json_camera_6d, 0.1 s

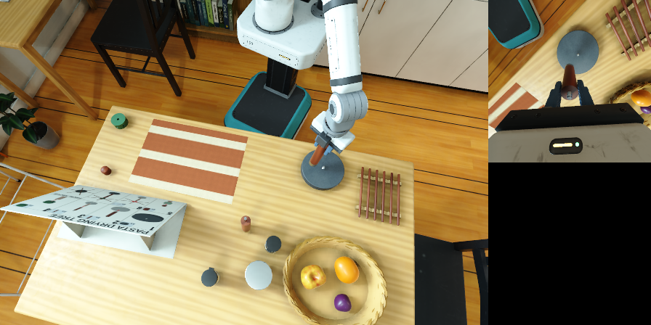R 241 -48 836, 1 37 93, 68 68 -28, 30. Base. Camera 1719, -2 -38 -93
{"arm": {"position": [0.241, -0.048, 0.836], "rotation": [0.737, -0.631, 0.243, 0.676, 0.681, -0.281], "gripper": 0.030}, "base": [0.000, 0.000, 0.000]}

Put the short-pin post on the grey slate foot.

{"arm": {"position": [0.273, -0.046, 0.833], "rotation": [0.646, -0.712, 0.275, 0.763, 0.594, -0.254], "gripper": 0.000}, "base": [0.000, 0.000, 0.000]}
